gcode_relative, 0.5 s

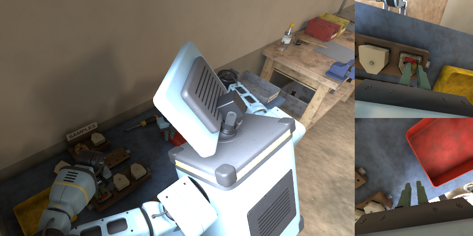R 421 -35 98, 0 1 -100, -30 -95 0, 15. L 384 353 60, -1 0 -100, -1 100 0, 15. Base. Camera -166 515 973, 52 -52 -68, -66 -75 7

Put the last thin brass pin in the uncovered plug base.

T2 G91 G1 X27.5 Y0.1 Z19.9
